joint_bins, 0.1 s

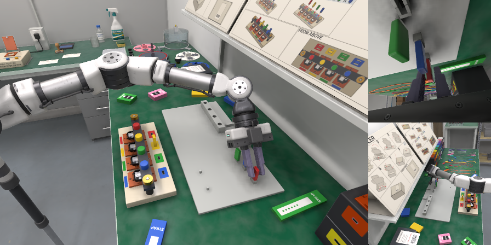R joints -19 98 102 57 39 65 -112, 893 -243 50, -3 -66 -75, 100 -5 0, 19. Torso joints 573. Base. Camera 601 -566 506, 23 77 -59, 95 -30 -2

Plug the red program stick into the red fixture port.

128 128 128 128 128 128 128 13 128 128 128 128
